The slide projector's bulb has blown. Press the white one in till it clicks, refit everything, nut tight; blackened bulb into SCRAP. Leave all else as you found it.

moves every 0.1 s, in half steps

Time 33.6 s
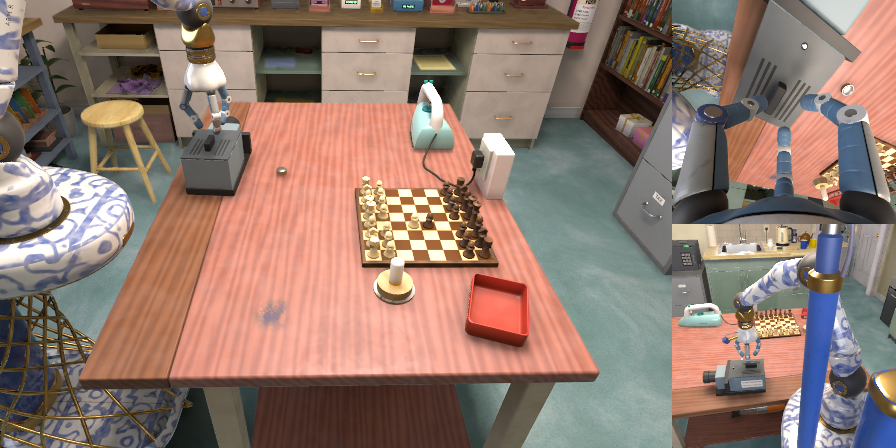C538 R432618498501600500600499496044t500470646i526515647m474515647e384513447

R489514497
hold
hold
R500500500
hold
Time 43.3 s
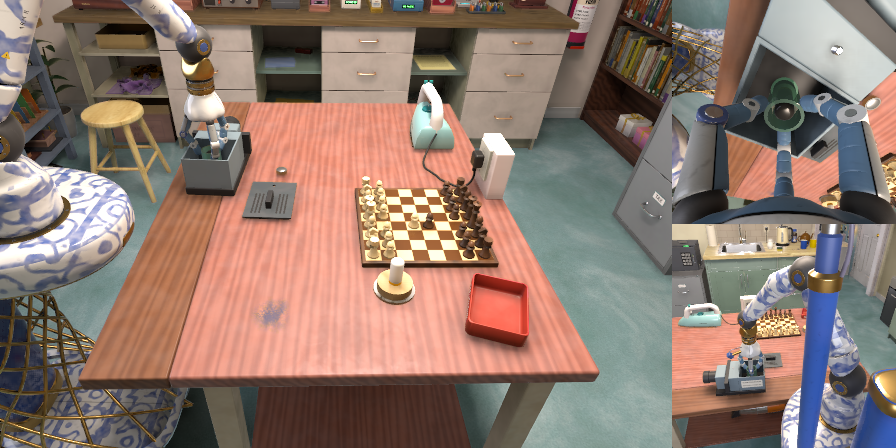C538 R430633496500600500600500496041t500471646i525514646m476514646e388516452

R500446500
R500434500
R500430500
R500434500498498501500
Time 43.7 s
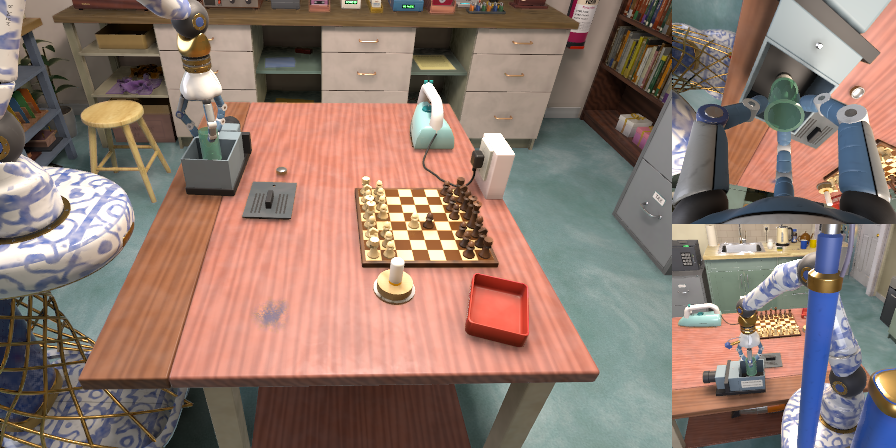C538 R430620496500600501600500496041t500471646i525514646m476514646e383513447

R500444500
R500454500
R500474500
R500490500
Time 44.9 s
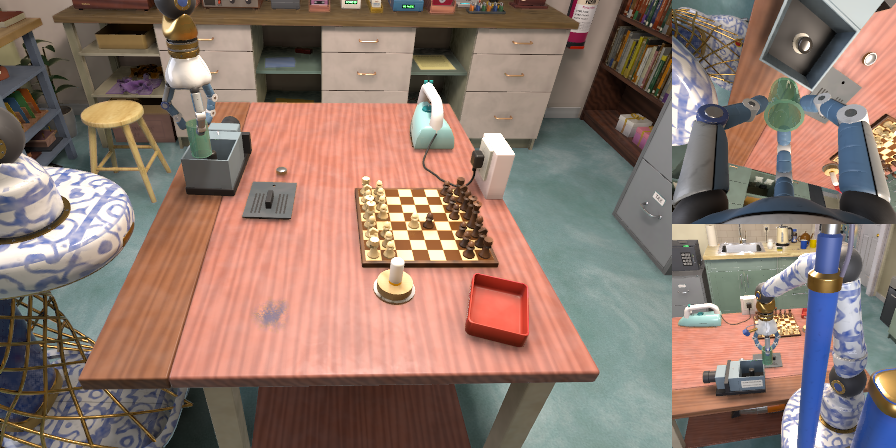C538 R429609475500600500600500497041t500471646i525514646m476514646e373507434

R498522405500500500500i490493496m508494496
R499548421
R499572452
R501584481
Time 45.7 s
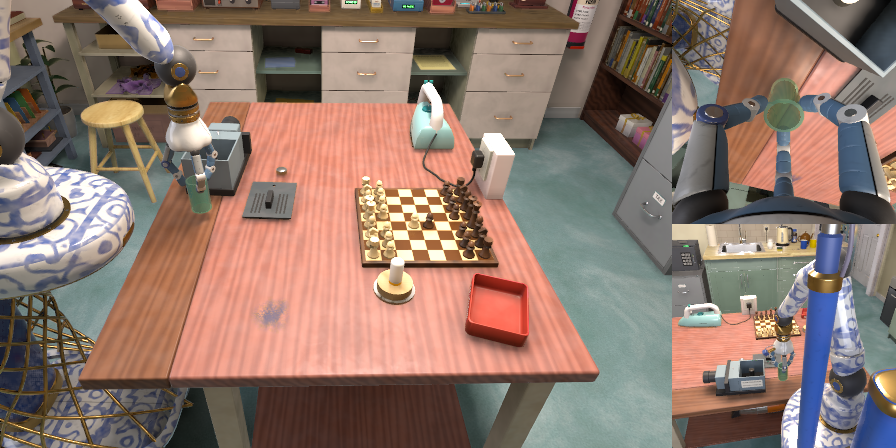C538 R429636461499600500600501497041t500471646i525514646m476513646e383510436

R500536500t500502499i497498499m502499499
R500526500t500499500i501500500m499500500
R500514500t500499500i501501500m499500500
Rt500498500i502501500m499501500
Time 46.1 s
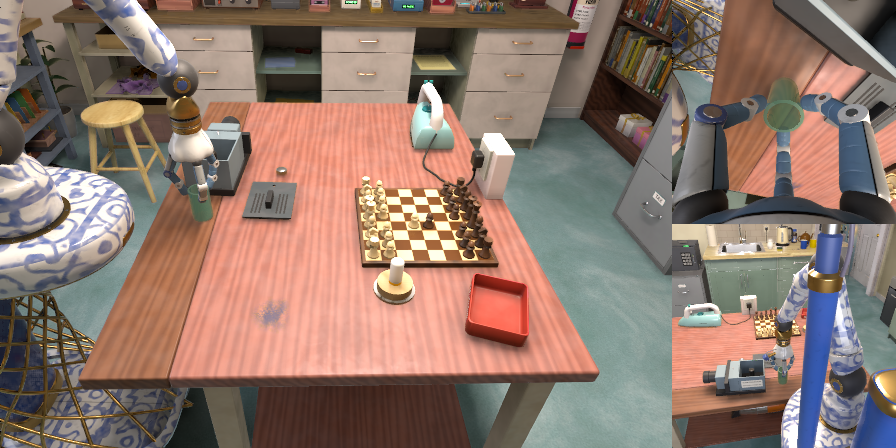C538 R429640461499600500600501497043t500469646i526515646m475514646e387512439

Rt500498500i502501500m498501500
Rt500494500i505503500m494503500
Rt500493500i506504500m493505500
hold
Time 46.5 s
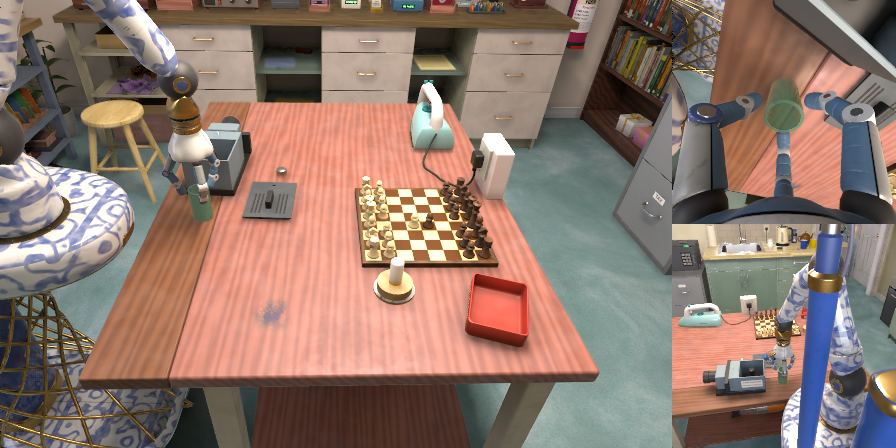C538 R429641461499600500600501497056t500463646i531518646m469517646e387512439

hold
Rm498501500
R500496500
R500478500
R500456500t500502500i498499500m502499500
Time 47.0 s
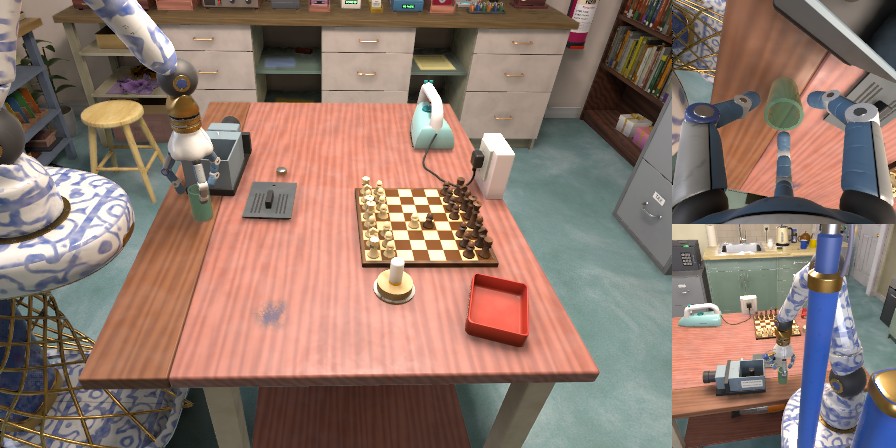C538 R429639461500600500600501497061t500461646i533519646m467519646e386511438

R499434502t500508500i493496500m507496500
R499424511t500503500i499499500m501500500
R499436542t500504499i495497499m505497499
R503458576t500501500i499499500m501500500
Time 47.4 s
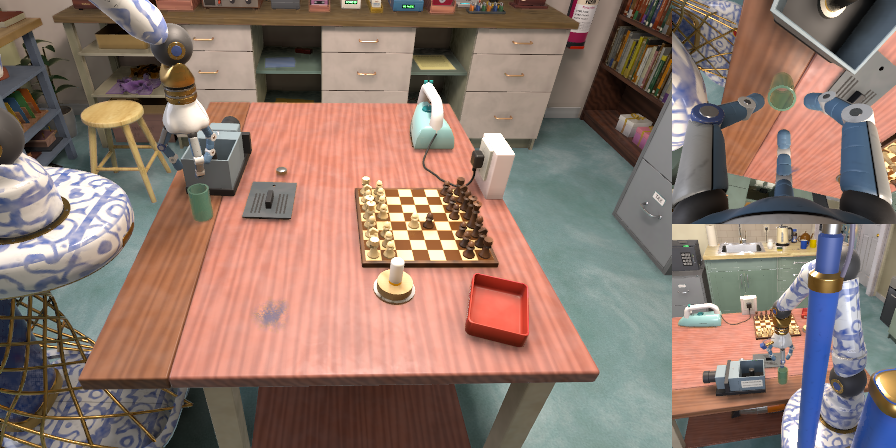C538 R429626463500600501600500497052t500466646i530517646m470517646e377508434

R504480595t500504500i496498500m503498500
R502494597m503499501
R502502589t500504501i497498501m503498501
R501506577t500503500i497498500m503498500
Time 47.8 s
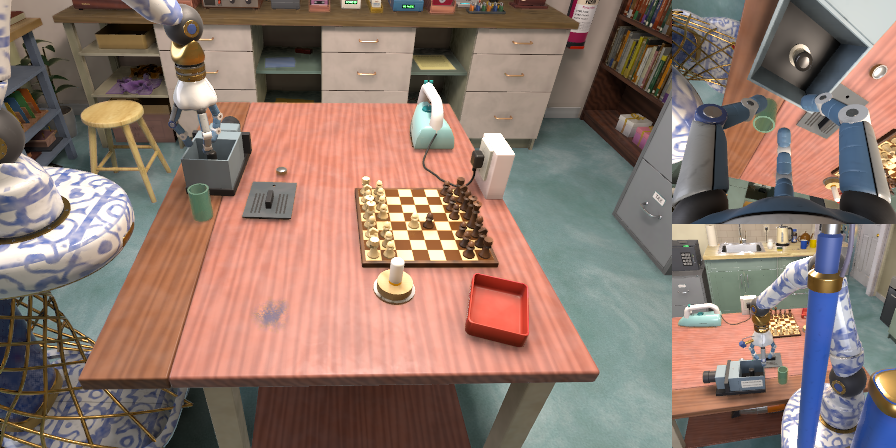C538 R430622485499600500600501497044t500470646i526515646m473515646e381511442

R501510562
R501514548t500506498i492496497m507496497
R500518531t500501500i499499500m501499500
R500520515t500504499i495498499m504498499
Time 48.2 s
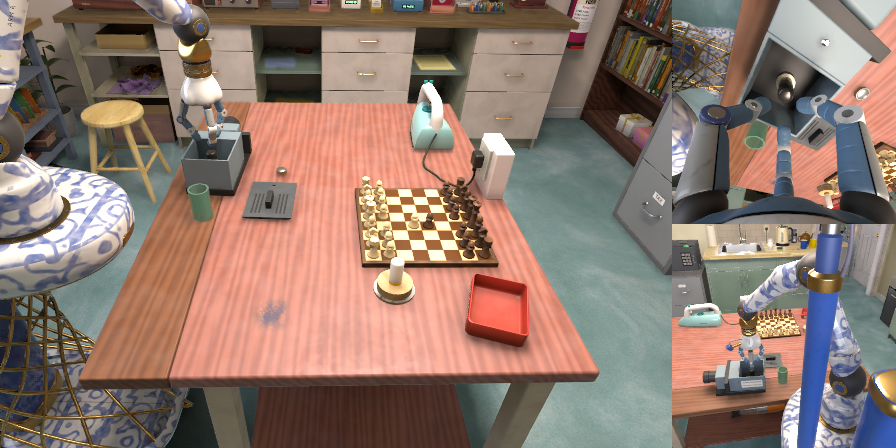C538 R430625496499600500600501497033t500475646i521512645m478512645e385514448

R500512506t500498501i503502502m498501502
Rt500498501
R500498500499502498500
hold
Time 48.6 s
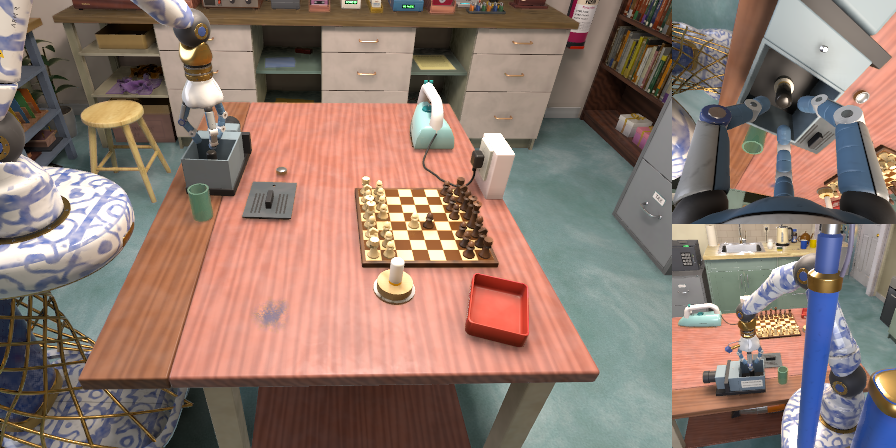C538 R430627496500600500600500496038t500473647i523514647m477513647e386514449

R499500498500500500500i501500500
hold
hold
R500516500
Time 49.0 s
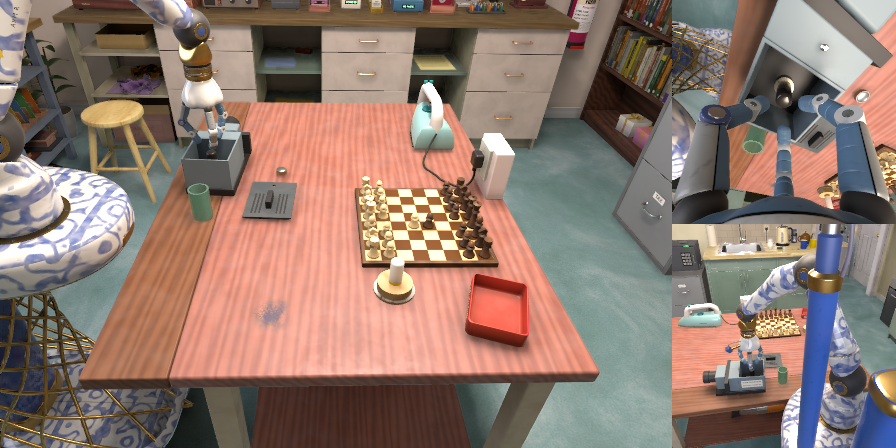C538 R430627496500600500600500496038t500473647i524514647m476513647e386514449

R500534500
R500542500
R500540500t500503500i497498500m503498500
R499532498t500509500i492496500m508496500
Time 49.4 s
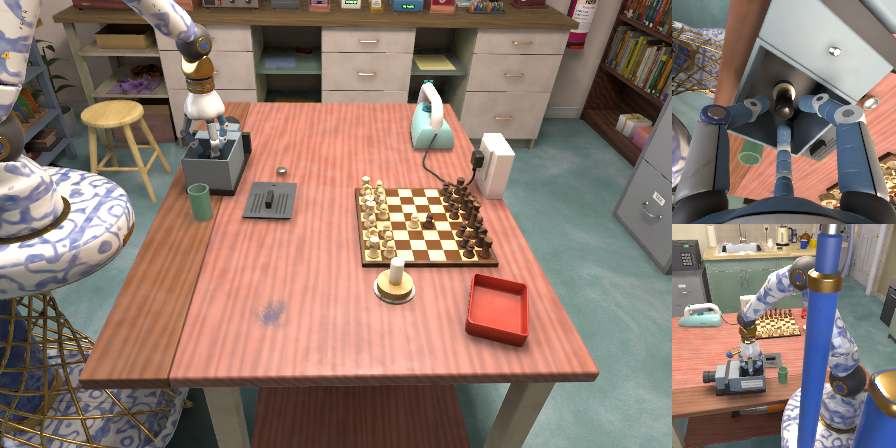C538 R430635496500600500600500497038t500473647i524513647m477513647e389517453

R499522498t500504499i496498499m504498499
R500512500t500513495i483490492m517491492
Rt500503500i497498500m503498500
Rt500502501i500500501m499500501
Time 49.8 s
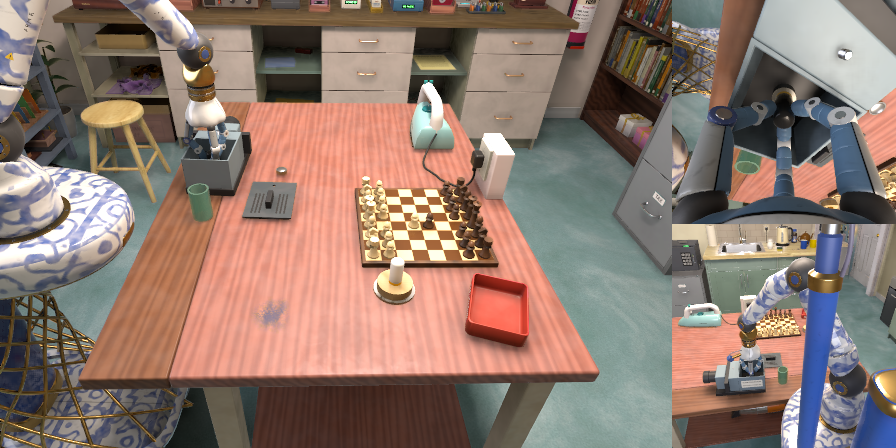C538 R430638496500600500600500497020t500481645i516509645m484509645e390518454

Rt500507497i490494495m510494495
Rt500519489i475486483m525486483
Rt500527482i466481471m534480471
Ri467482473m533481473
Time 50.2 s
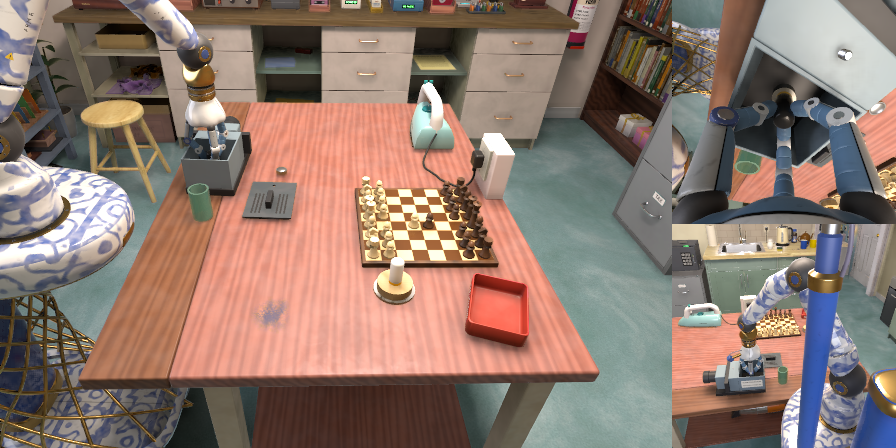C538 R430638496500600500600500497017t500483645i515508645m485508645e390518454

Ri468482474
Rt500525484
hold
Rm532482473
hold
hold
R502496499
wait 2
R500492500
R500490500
R500486500
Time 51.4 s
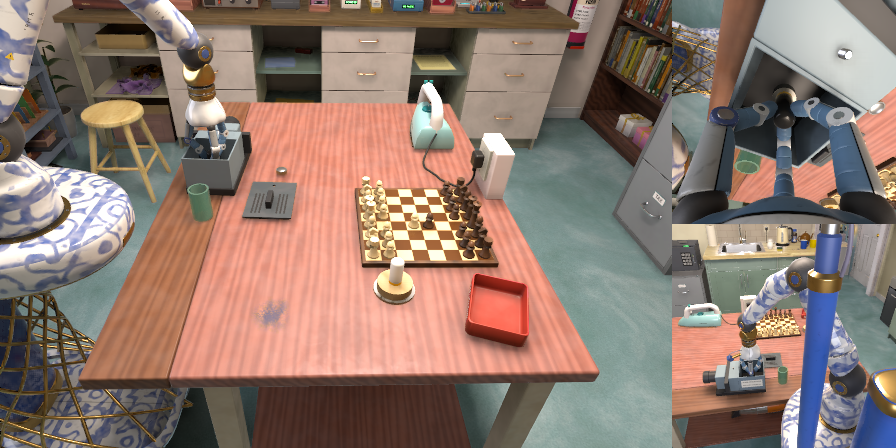C538 R430638496500600500600500497017t500483645i515508645m486508645e390518454

R500482500
R499478498
R499476498
R499458498
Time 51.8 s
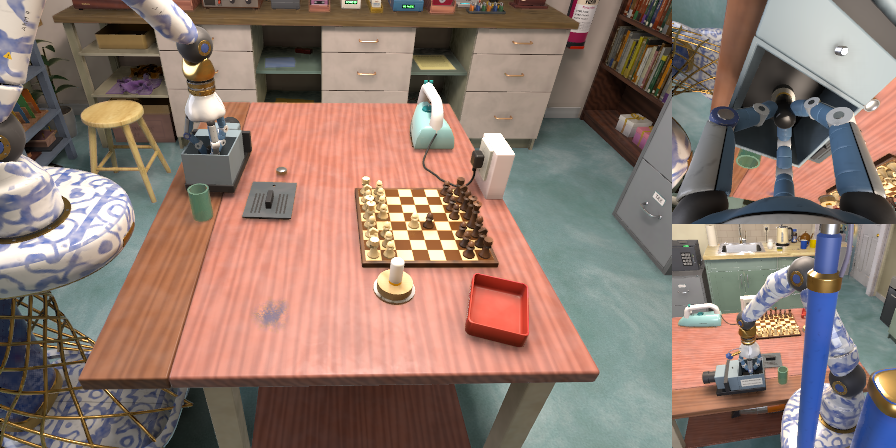C538 R430634497500600500600500497017t500483644i515508645m486509644e389517453

R499448496i467482473m531482475
R499446498
R500450500
R500446500
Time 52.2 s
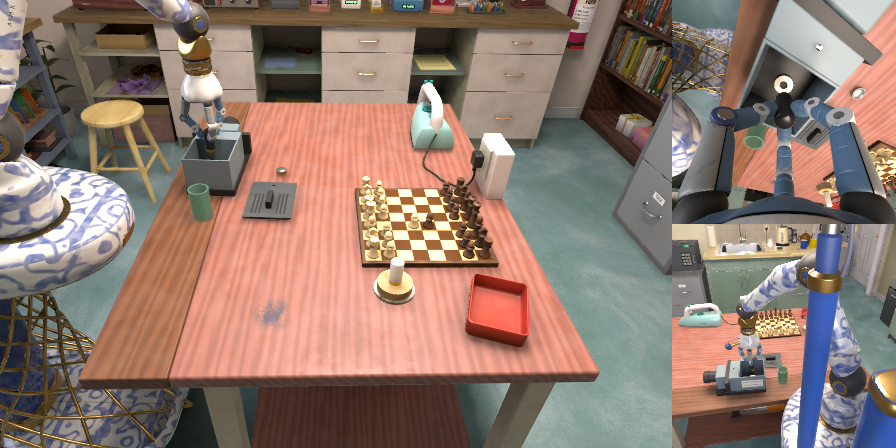C538 R430622496500600500600500496017t500483644i515509645m486509644e384513448

R498446501
R500452500
R500460500
R500470500
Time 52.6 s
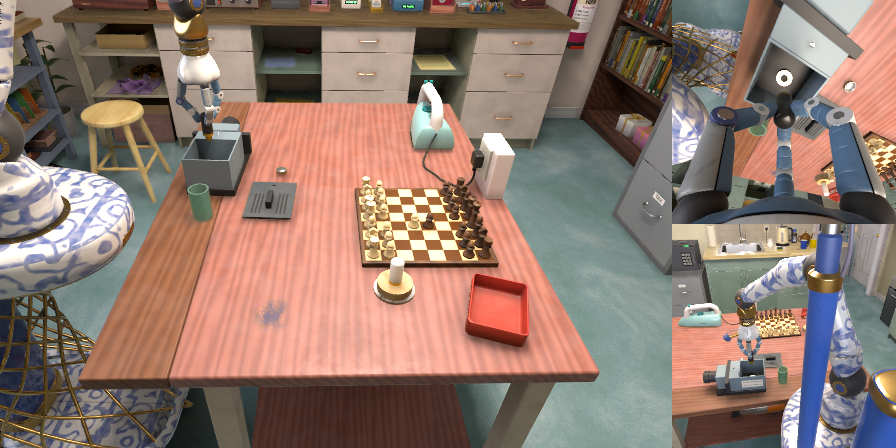C538 R430612496500600500600500496017t500483644i515509645m486509644e381511444

R501476502
R500488500
hold
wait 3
R500502500t500524485i466483472
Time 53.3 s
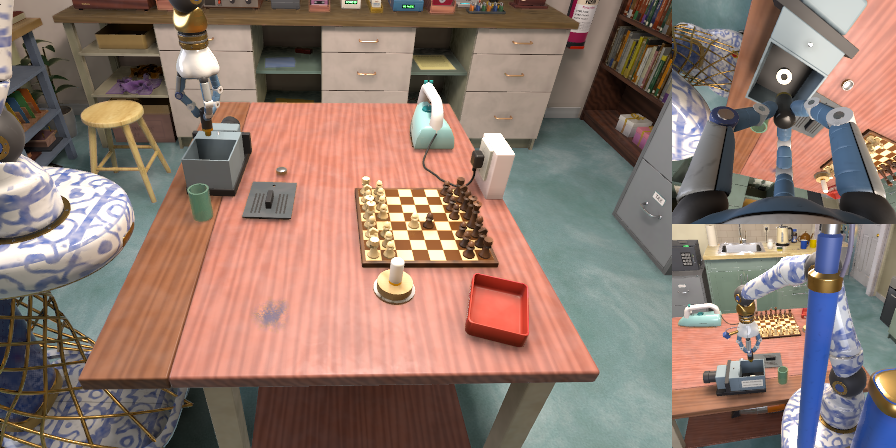C538 R430610496500600500600500496017t500483644i515509645m486509644e380511444

hold
hold
hold
B500499500
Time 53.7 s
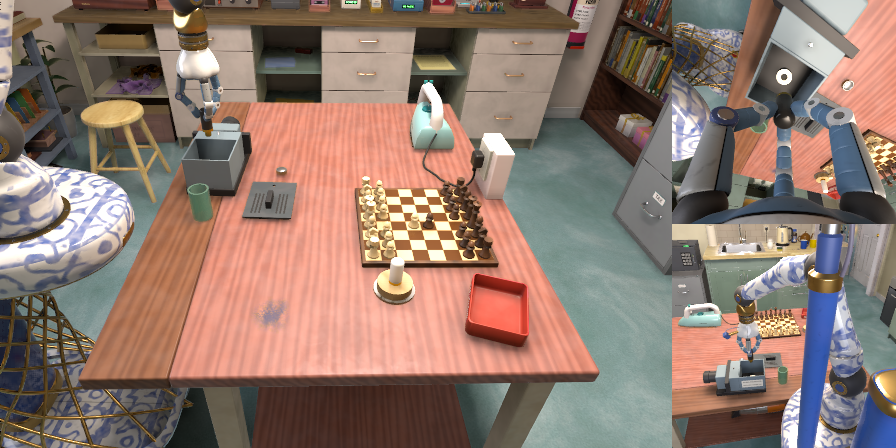C538 R430610496500600500600500496017t500483644i515509645m486508644e380511444

B499495500
B499489500
B498484500
B498479500
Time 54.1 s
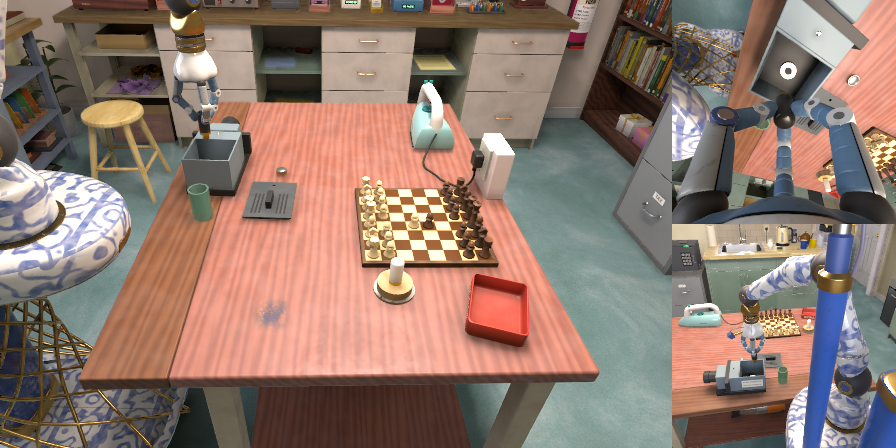C538 R429610491500600500600500496017t500483644i515509645m486508644e380511440

B497473500
B497468500
B496464500
Rm532483475 B495459500
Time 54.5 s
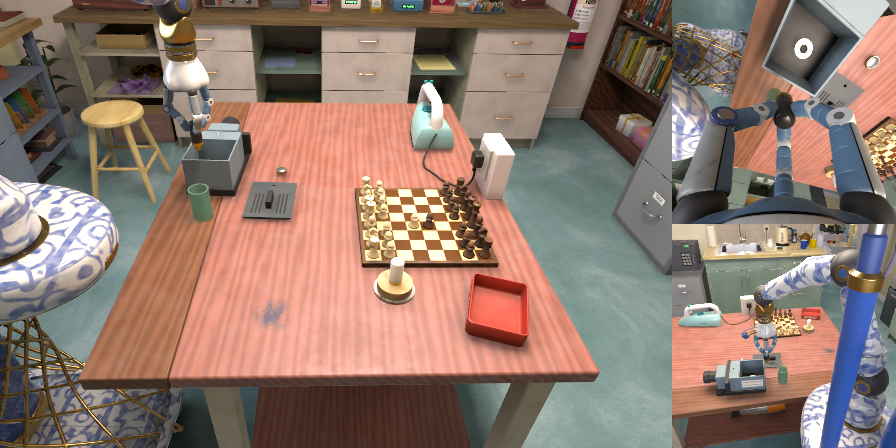C538 R428610477500600500600500496017t500483644i515509645m486508644e378511427

B495454500
B495451500
B495449501
B494445501
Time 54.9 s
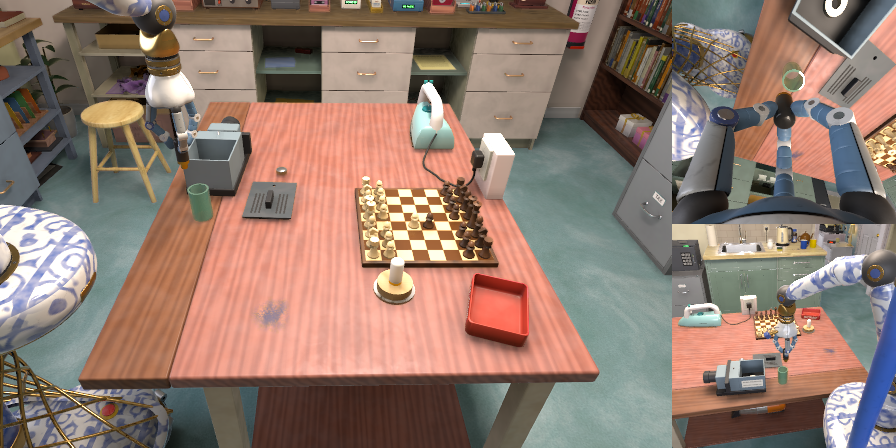C538 R425611456500600500600500497017t500483644i515509645m486508644e376511406

B493442500
B493440500
B493440500
B494438500
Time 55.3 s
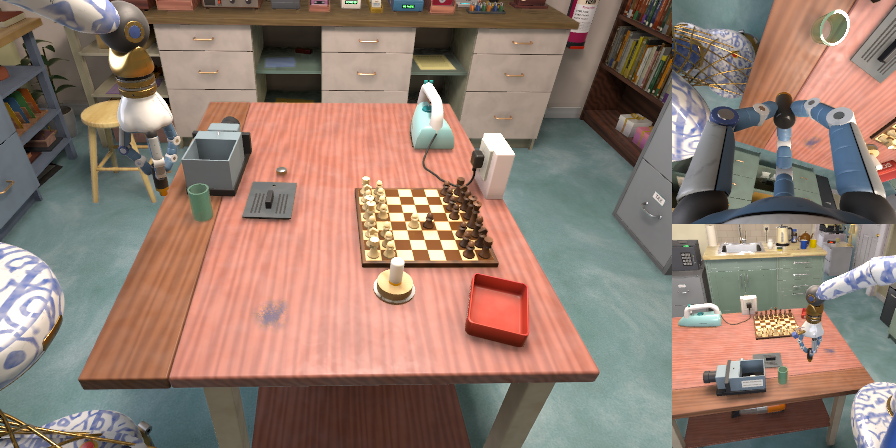C538 R422610433500600500600500497017t500483644i515509645m486508644e372511380

B493438500
B493437500
B493438500
B494440500
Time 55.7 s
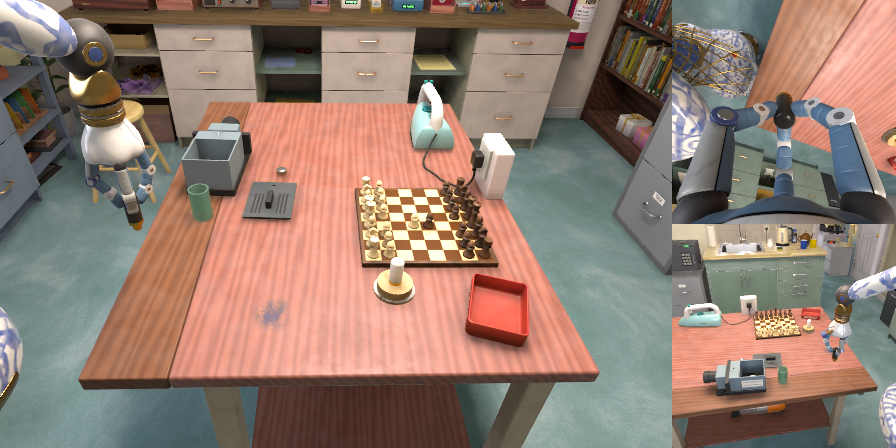C538 R418610403500600500600500497017t500483644i515509645m486508644e369511353

B494441500
B494443500
B494445501
B494449501
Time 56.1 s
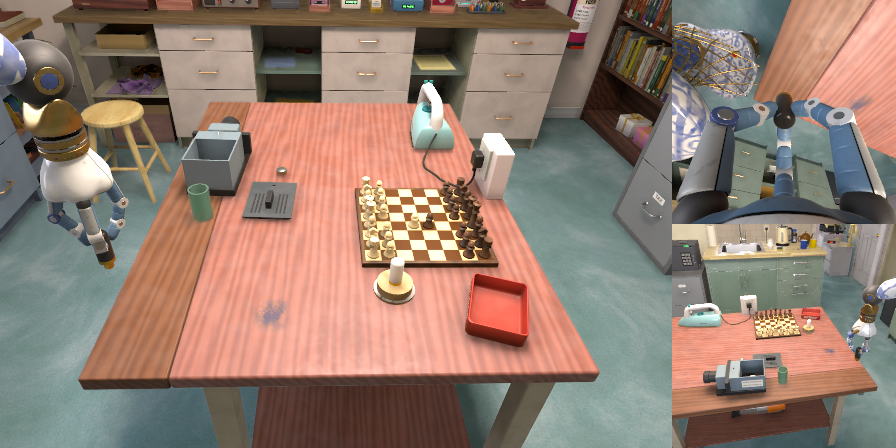C538 R416610379500600500600500497017t500483644i515509645m486508644e366511329

B494451500
B495455500
B496460500
B496464500
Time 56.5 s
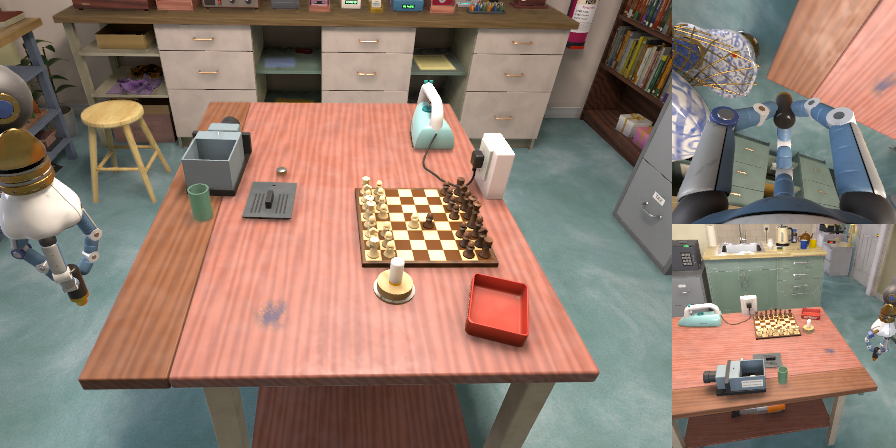C538 R413610360500600500600500497017t500483644i515509645m486508644e364511309

B496468500
B497473500
B498479500
B498484500
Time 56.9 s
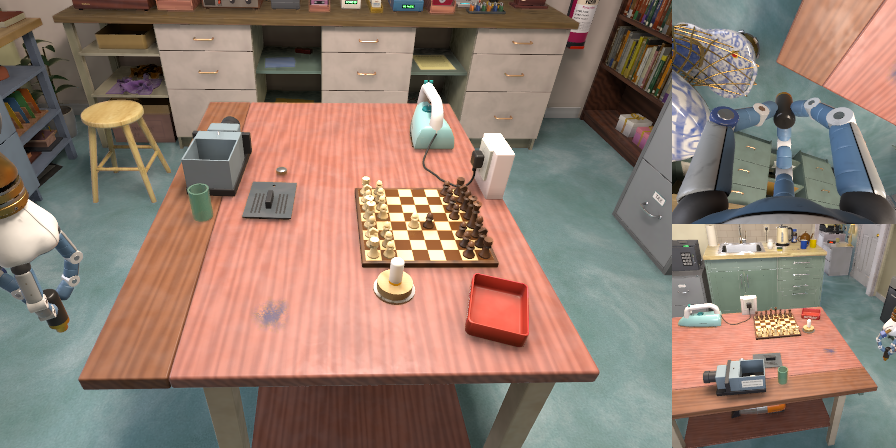C538 R412610349500600500600500497017t500483644i515509645m486508644e363511298

B499489500
Rm532484475
hold
hold
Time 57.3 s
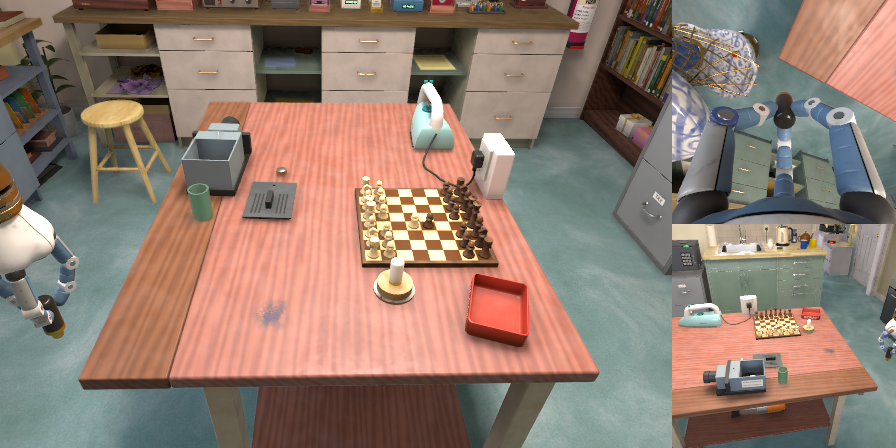C538 R412610348500600500600500497017t500484644i515509645m486509644e362511295

hold
hold
hold
hold
B501500500
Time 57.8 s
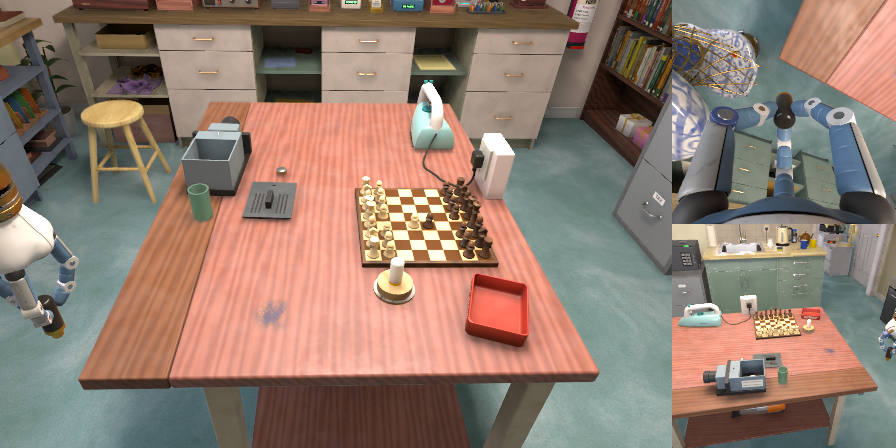C538 R412610347500600500600500497017t500484644i515509645m486509644e362511295

B504500500
B508500500
B512500500
B516500500
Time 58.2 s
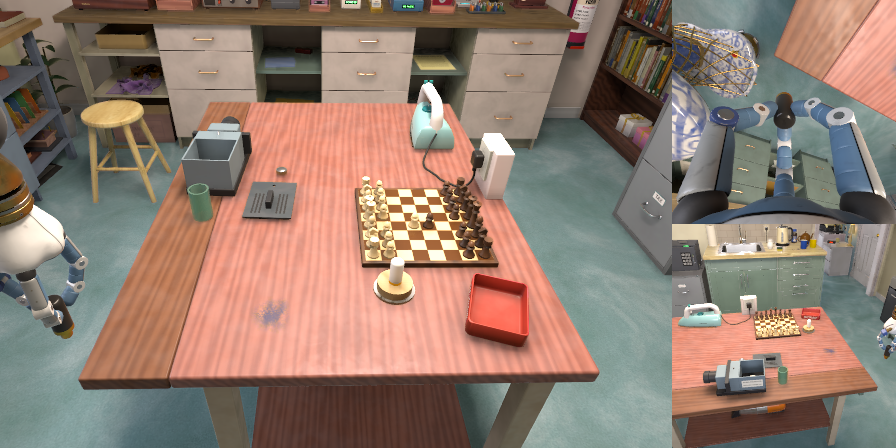C538 R416610347500600500600500497017t500484644i515509645m486509644e365511295

B519500500
B522500500
B525500499
B529500499
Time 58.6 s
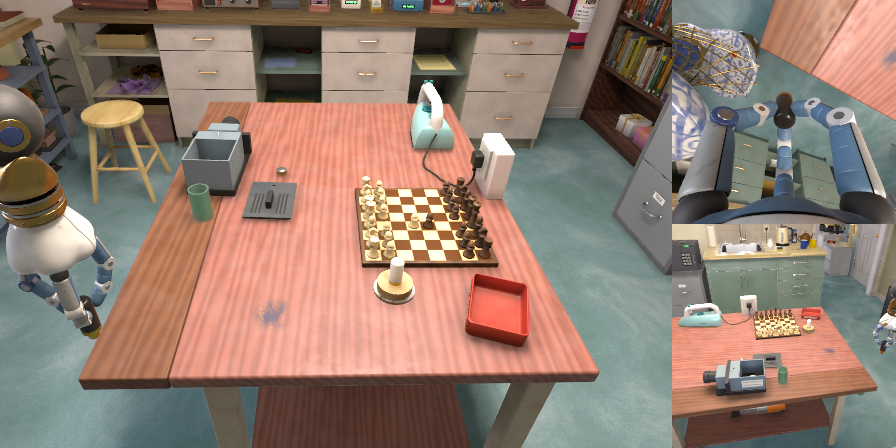C538 R426610347500600500600500497017t500484644i515509645m486509644e375511295

B532500500
B535500500
B537500499
Ri466482471 B539501499
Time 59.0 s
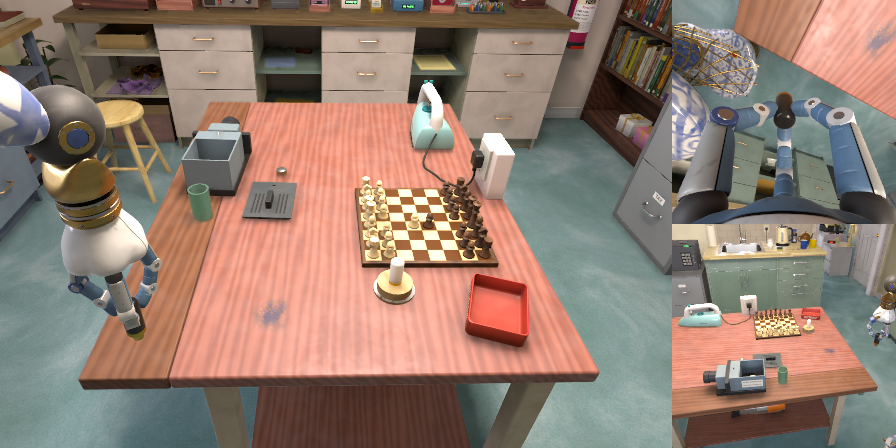C538 R441610347500600500600500496017t500484644i515509645m486509644e389511295

B542501500
B544500500
B546500500
B547500499
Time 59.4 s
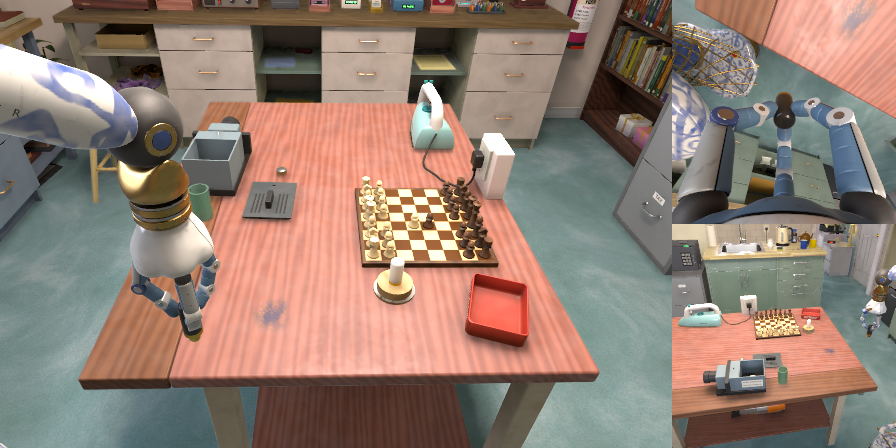C538 R458610347500600500600500496017t500483644i515509645m486509644e408511295

B549500499
B550500499
B550500500
B551501500
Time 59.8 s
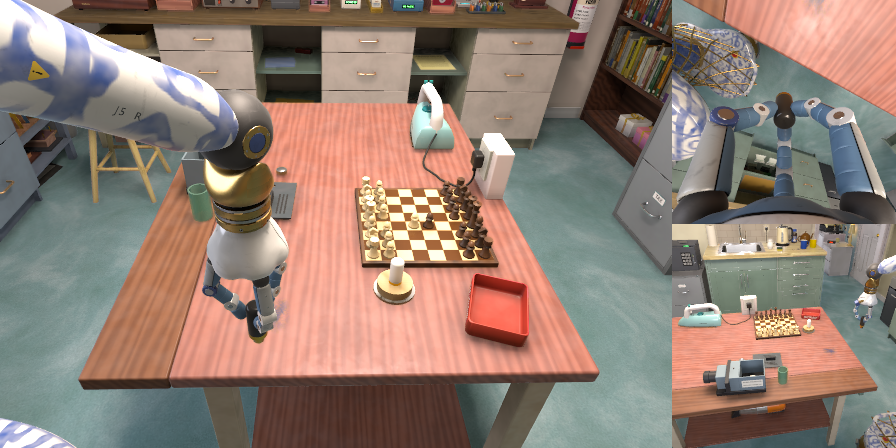C538 R482610347500600500600500496017t500483644i515509645m486509644e430511294

B552501499
B552500499
B551500499
B551500500
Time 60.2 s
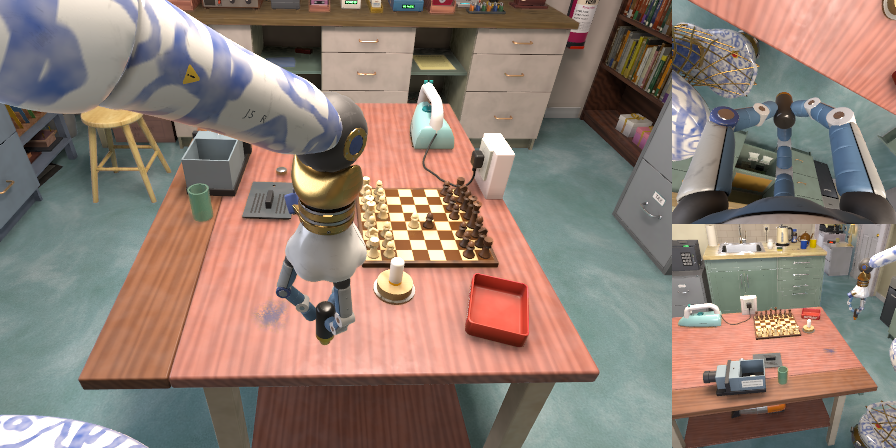C538 R505610346500600500600500496017t500483644i515509645m486509644e452511294

B550500500
B549500500
B548501499
B546501499
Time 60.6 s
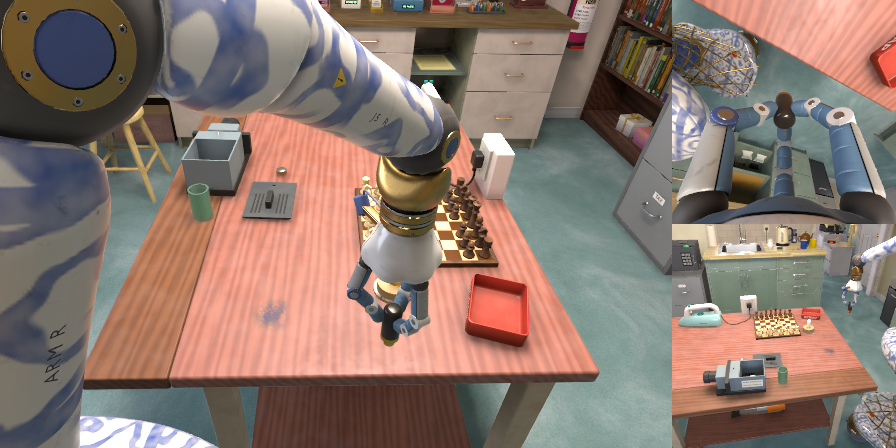C538 R526610346500600500600500496017t500483644i515509645m486509644e473511294

B545500499
B543500500
B541500500
Ri465483471m532484476 B538500499
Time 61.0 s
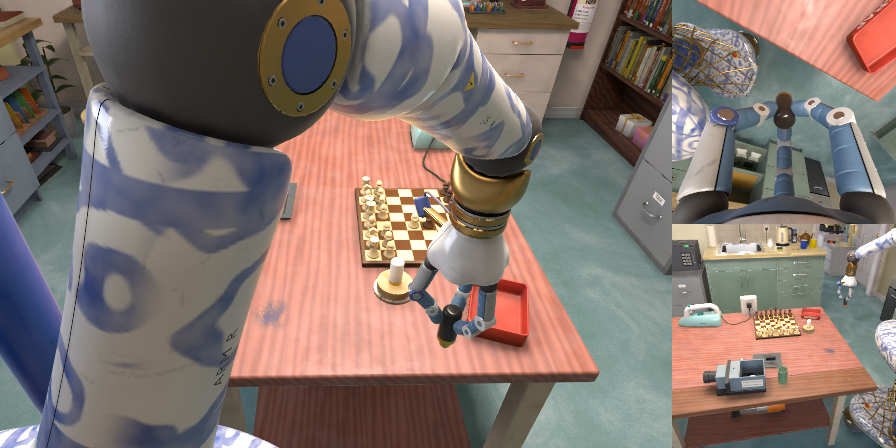C538 R544610346500600500600500496017t500483644i515509645m486509644e492511294

B535500499
B532500500
B530500500
B527500500
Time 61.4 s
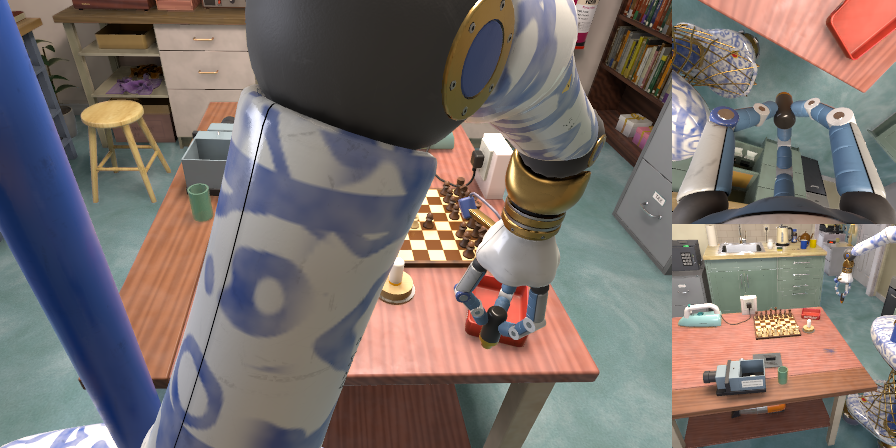C538 R556610345500600500600500496017t500484644i514509645m486509645e506511293

B524500499
B520500500
B516500500
B513500500
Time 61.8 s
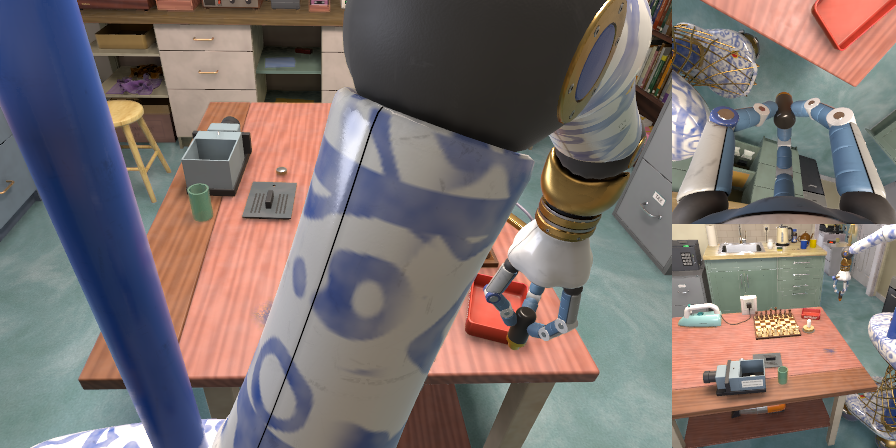C538 R566610345500600500600500495017t500484644i514509645m486509645e515511293

B509500500
B506500500
hold
hold
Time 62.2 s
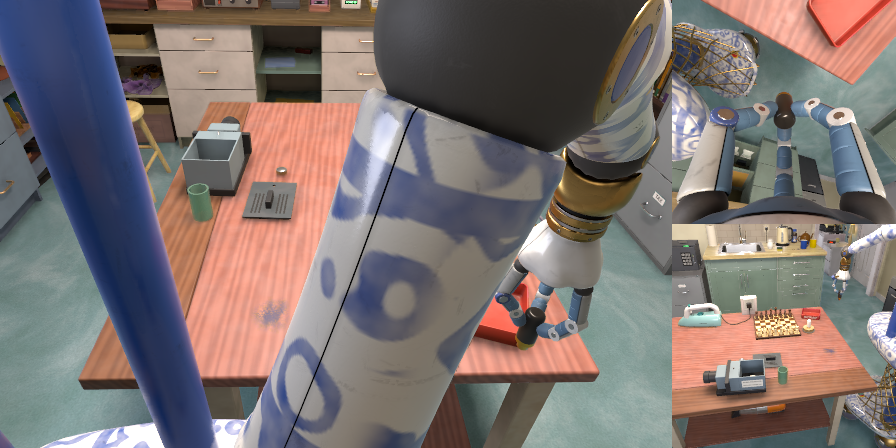C538 R568610345500600500600500495017t500484644i514509645m486509645e518511293

hold
R503502520507498496500
R509504541516494491500
R513508561524492489500
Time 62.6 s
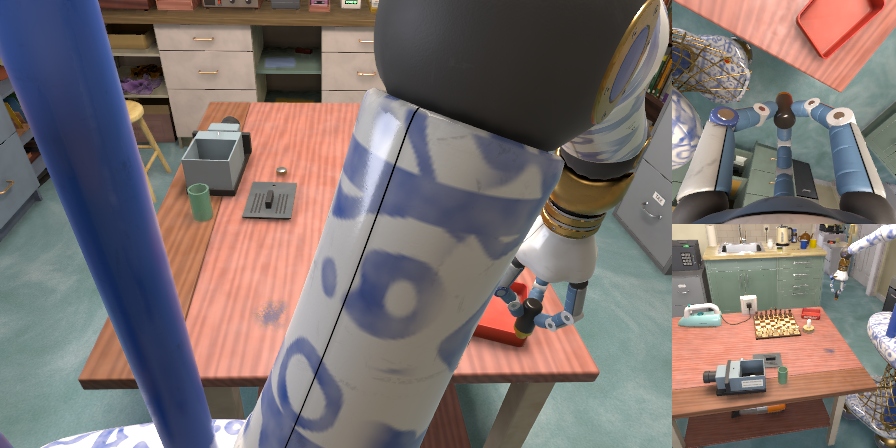C538 R569611350503600505600497498017t500484644i514509645m486509645e518511293

R517510574532490487500
R522512592537486483500
R524514599540486480500
R523520597542486480500
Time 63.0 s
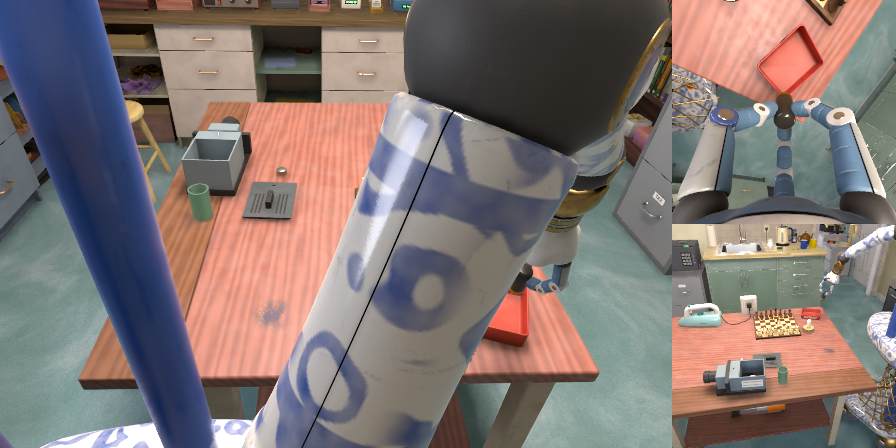C538 R574614372513593534599484505017t500484644i514509645m486509645e522513296

R522530585538488481500
R516542566535490484500
R512552549531490485500
R508552527526492489500
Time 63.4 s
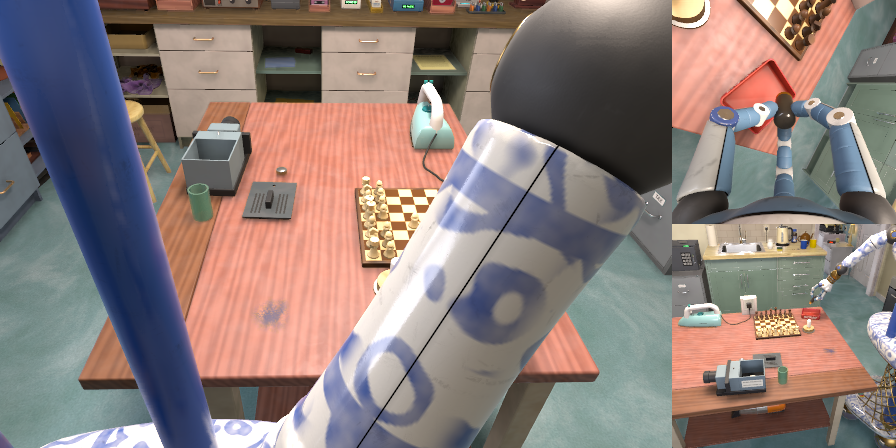C538 R578624386519581556595471508017t500484644i514509645m486509645e533518298

R506546513520494490500
R503536503516494491500
R500528500513496494500
R500514500
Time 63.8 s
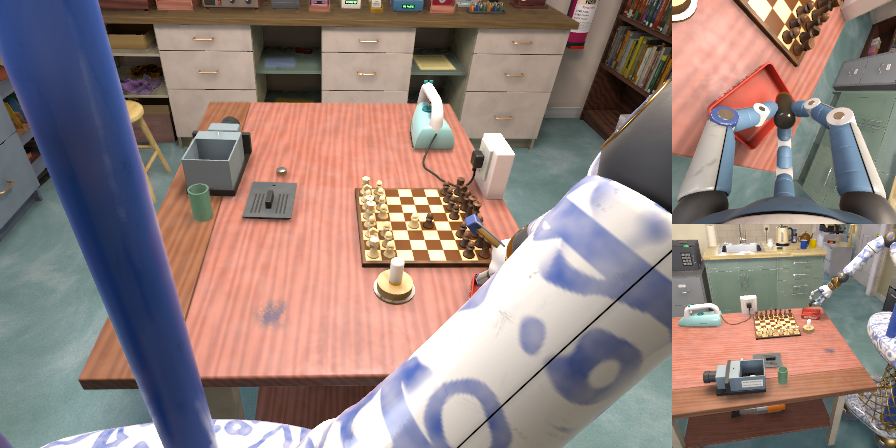C538 R578630387521574564594466508017t500484644i514509645m486509645e547526293

hold
Rt500523486i465483470m533484475
hold
R499502498
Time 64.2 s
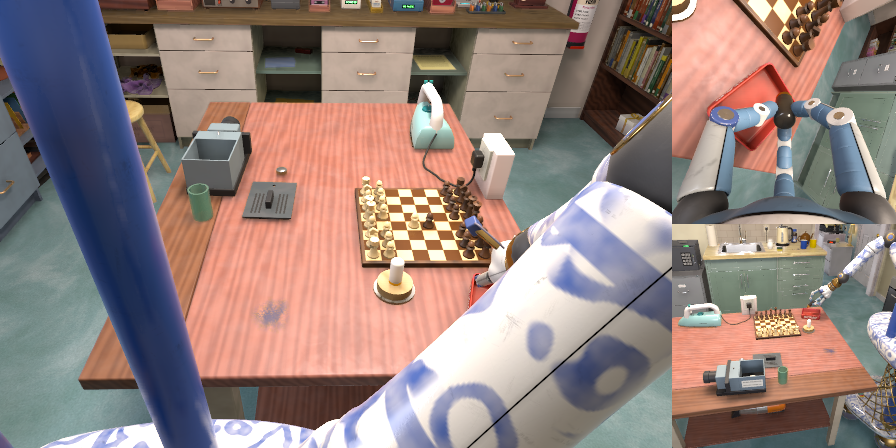C538 R578631387521573564594466508017t500484644i514509645m486509645e548527293

R501514498
R506530498
R508540498502500499500
R503544497
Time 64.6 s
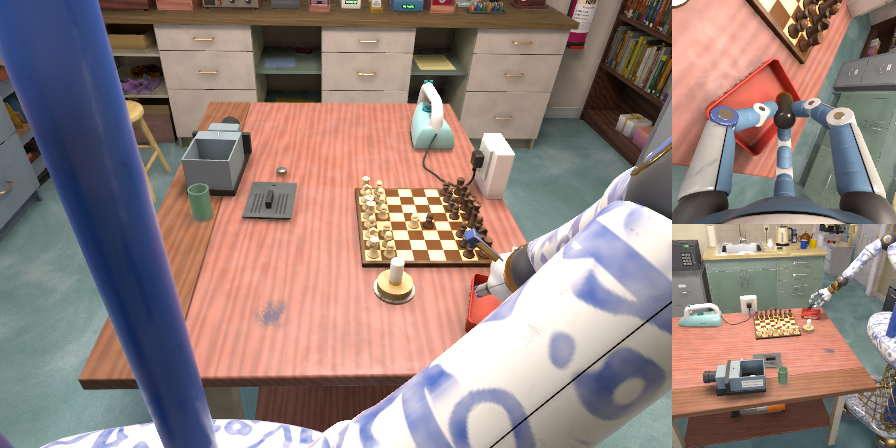C538 R579638387521573565594466508017t500484644i514509645m486509645e552531293

R501542498
R500536500t500518490i472486479m526488482
R500528500t500506497i489495494m510495495
R500520500t500499500i500500501m500500501
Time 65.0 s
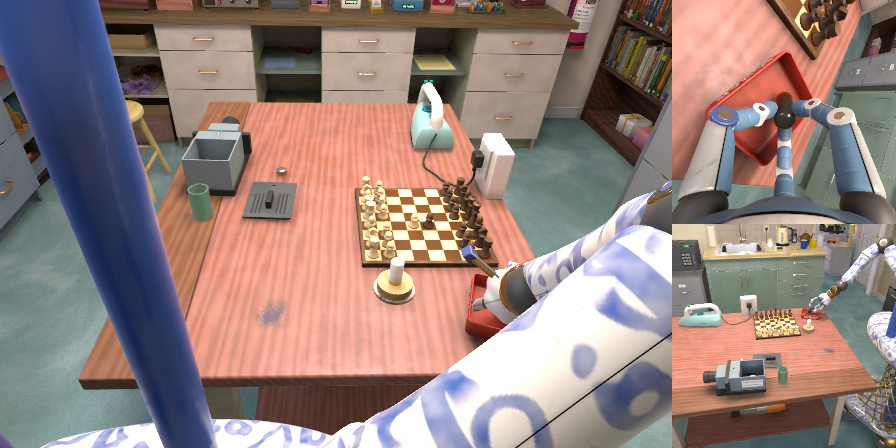C538 R579645387521573565594466508019t500483645i515509645m485509645e557536294

R499512498t500499500i501500500m499500500
Rt500499500i501501500m499501500
Rt500498500i501501499m499501499
Rt500494500i505503500m495503500
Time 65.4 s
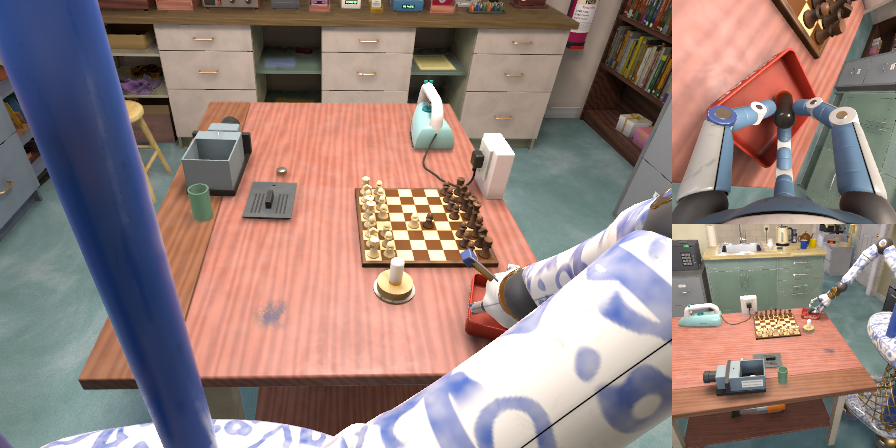C538 R579646386521573565594466508023t500481645i517511645m483510646e558538294

Rt500492501i507504501m493504501
Ri506503501m494503501
hold
hold
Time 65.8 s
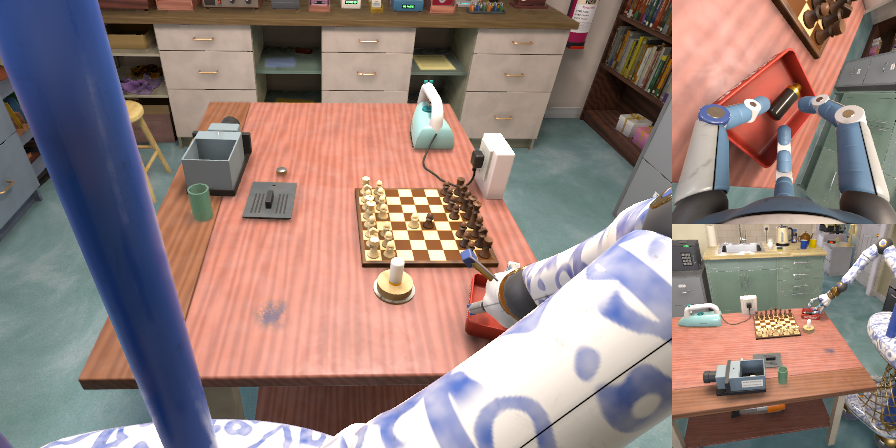C538 R579646386521573565594466508038t500473646i523514646m477514646e558538294

Rt500499501i501500501
hold
hold
hold
